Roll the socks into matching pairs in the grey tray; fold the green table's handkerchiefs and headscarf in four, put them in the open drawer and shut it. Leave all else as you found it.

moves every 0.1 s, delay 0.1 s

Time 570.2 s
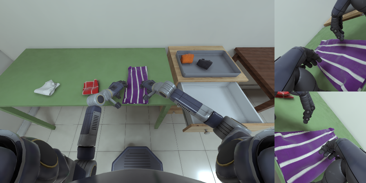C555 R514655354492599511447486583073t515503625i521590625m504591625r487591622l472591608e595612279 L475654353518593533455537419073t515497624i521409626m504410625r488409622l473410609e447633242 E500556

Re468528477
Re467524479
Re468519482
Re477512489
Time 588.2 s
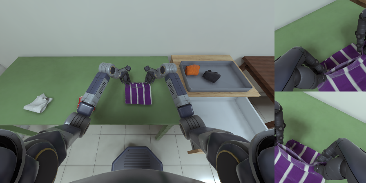C555 R517653373468593480487517598000t515543625i521554627m505553626r487547621l472549609e562621286 L484653373532592480489482402000t515459625i522449626m505449626r487453621l472452609e434619287 E500556

R500512508492500499500 L500511508492499501500
R500511507492500499500 L500510506493499501500
R500509505493500499500 L500509504493500501500
R500508503495500499500 L499508503494500501500
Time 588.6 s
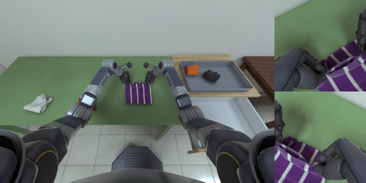C555 R517659376469589467487531594000t516543624i521554627m505553626r487547621l472549609e560615294 L484658376531589468489469405000t515459625i522449626m505449626r487453621l472452609e437613294 E500556

R500504501497500499500 L500504501
hold
L500499499
hold
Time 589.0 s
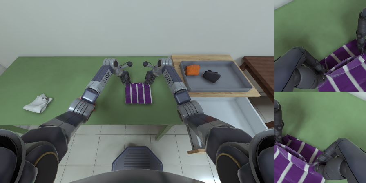C555 R517661377471588462488536592000t516543624i521554627m505553626r487547621l472549609e559612297 L484661377530588463490464407000t515459625i522449626m505449626r487453621l472452609e438610297 E500556

hold
hold
R500501503499500500500 L500501502499500500500
R500502507498500500500 L500502505498500501500
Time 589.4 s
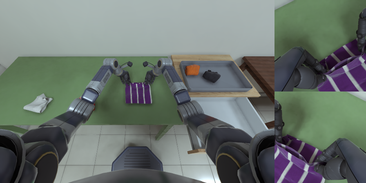C555 R517661378471588462488536592000t516543624i521554627m505553626r487547621l472549609e559612298 L484661377530588463490464407000t515459625i522449626m505449626r487453621l472452609e438610298 E500556

R500502509498500500500 L500502507497500501500
R500504508497500499500 L500504506497500500500
R500505506 L500505504498500500500
R500506503499500500500 L500506502
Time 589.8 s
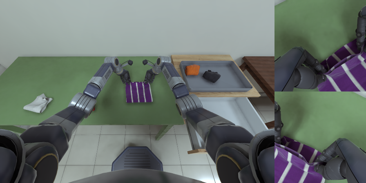C555 R517663382471586458488540591000t516543624i521554627m505553626r487547621l472549609e557607303 L484663380530586459490460409000t515459625i522449626m505449626r487453621l472452609e441606302 E500556

R500507501 L500506500
R500506500 L500505499
R500503499 L500503499
hold
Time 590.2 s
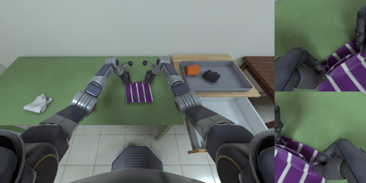C555 R517666383471586457488541590000t516543624i521554627m505553626r487547621l472549609e555604305 L484666381530586458490460409000t515459625i522449626m505449626r487453621l472452609e443604303 E500556

L500499499
hold
R501500498
hold
L500499498
L500498497
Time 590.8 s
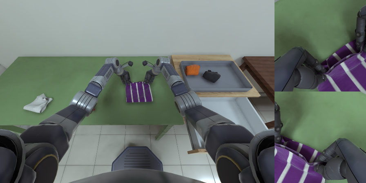C555 R517666383471586458488541591000t516543624i521554627m505553626r487547621l472549609e555605305 L484666381530586459490460409000t515459625i522449626m505449626r487453621l472452609e443604303 E500556

hold
hold
hold
R500498500504500500500t503529485i498480491m500491495r500502501l500502500 L500499500504500500500t504469485i497518492m499507496r500497501l500497500
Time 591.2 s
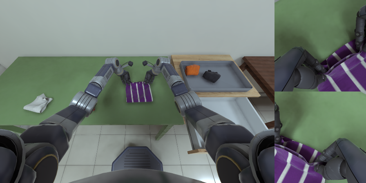C555 R517666383471586458488541591000t516543624i521554627m505553626r487547621l472549609e555605305 L484666381530586459490460409000t515459625i522449626m505449626r487453621l472452609e442605303 E500556

R500497500508500501500t501510494i499497498m500503498r499512502l498510501 L500498501507500499500t502488494i498501499m499496498r500492501l498489501
R500498500509500501500t500486500i500512499m500514500r499523502l499522501 L500498500509500499500t500512499i499487500m499484499r499482501l499477501
R500498500509500501500t500477501i500517499m500519501r500521500l501523500 L500498500510500499500t500521500i500482500m500479500r500480500l500478500
R499498500510500501500t500474501i500518498m500517500r501514499l502515499 L500499500510500498500t501525501i500481498m500482501
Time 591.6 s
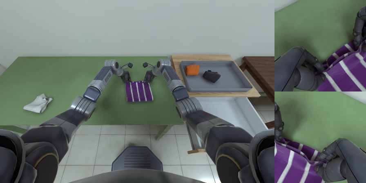C555 R517666384470590467487530595007t515539623i521560626m504561625r486563623l470564611e557609301 L484665382530590468489470405006t515461623i521442626m504440624r487441622l471435611e440609299 E500556

R500499501511500502500t500486500i500510499m500508499l502507499 L500499501510500498500t500514501i500488499m500489501r501491499l502494499
R500499502510500502500t500497500i500503500m500502499 L500499502510500499500t500504500i500496499m500497500r500495500
R500499503509500501500 L501499503509500499500t500499500e495506492
R500499505509500501500 L501499504509500499500m500502500r500498500
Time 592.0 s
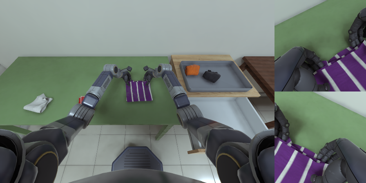C555 R517666385468593482487515598038t515520624i521573625m504573625r487572622l473575610e559615294 L484665384532593482489485402039t515480624i521427625m504426625r488428622l473426610e438614293 E500556

R500499505509500501500i500499500 L500499505509500499500m500501500
R500498507508500501500 L500499506508500499500
R500499508506501501500 L500498508507500499500
R499499509504500501500 L500498510
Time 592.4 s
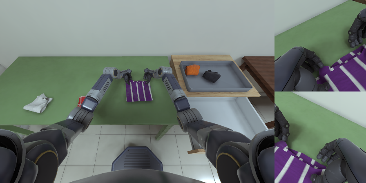C555 R517665389466594493487502599037t515521625i521573625m504573625r487573622l473575610e559618291 L484665387534594494489498401037t515479624i521427625m504427625r488427622l473426609e437617290 E500556

R499499511 L500499511
R500498512 L500498512
R500496512 L501497512
R500493512 L500492512
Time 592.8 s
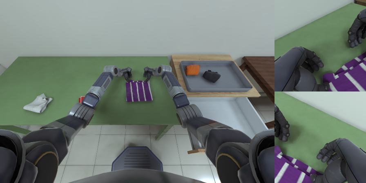C555 R517665395466594495487500599037t515521625i521573625m504573625r487573622l473575610e558615295 L484665393534594496489500401037t515479624i521427625m504427625r488427622l473426609e438614294 E500556

R500488511 L500488511501500500500
R500481508502501500500 L500481508502500500500
R500474505504501500500 L500474505504500499500
R501469500506500500500e508501498 L499469500506500499500
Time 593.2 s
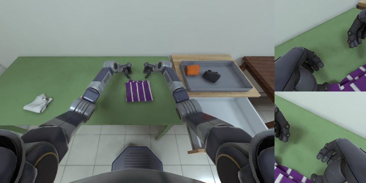C555 R516659400466594497487498599037t515521625i521573625m504573625r487573622l473575610e557611299 L484658398534594498489502401037t515479624i521427625m504427625r488427622l473426609e439610298 E500556

R501468496506500501500 L500468496506500500500
R500480496 L501480496504500500500
R500493498501500500500 L500493498
hold
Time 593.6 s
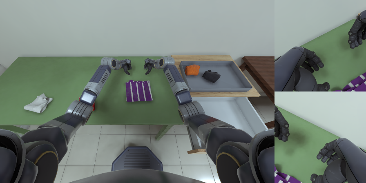C555 R517648400465594503487492599037t515521625i521573625m504573625r487573622l473575610e560612298 L484648398535594505489509401037t515479624i521427625m504427625r488427622l473426609e437612296 E500556

hold
hold
hold
R500498498
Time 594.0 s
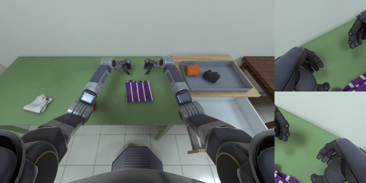C555 R517649399465594504487492599037t515521625i521573625m504573625r487573622l473575610e560612297 L484648398535594504489509401037t515479624i521427625m504427625r488427622l473426609e437612296 E500556

hold
L500500499
R500499499
hold
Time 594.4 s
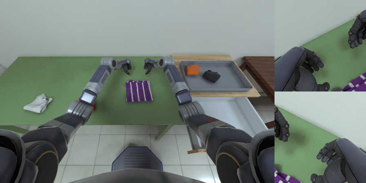C555 R517648399465594503487492599037t515521625i521573625m504573625r487573622l473575610e560613297 L484648398535594504489509401037t515479624i521427625m504427625r488427622l473426609e437612296 E500556

hold
B496500500
B485499500
B470498499
B456497499
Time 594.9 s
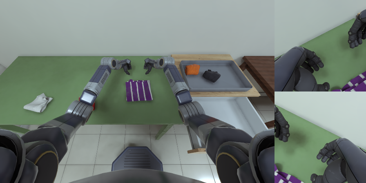C556 R517649399465594503487492599037t515521625i521573625m504573625r487573622l473575610e561612295 L484649397535594504489508401037t515479624i521427625m504427625r488427622l473425609e437611294 E500556

B448496499
B448496499
B453497499
B463498499
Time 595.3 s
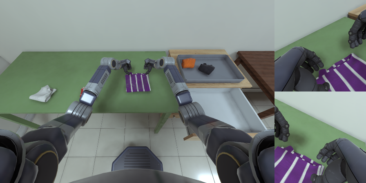C555 R517647399465594504487491599037t515521625i521573625m504573625r487573622l473575610e560613298 L484647398535594505489509401037t515479624i521427625m504427625r488427622l473425609e437612297 E500556

B478498500
hold
hold
hold
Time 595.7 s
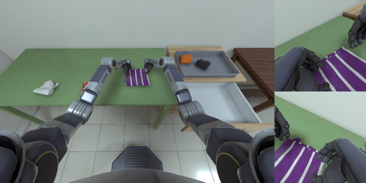C555 R517648401465594504487491599037t515521625i521573625m504573625r487573622l473575610e560612300 L484648399535594505489509401037t515479624i521427625m504427625r488427622l473425609e437611298 E500556

hold
hold
hold
hold
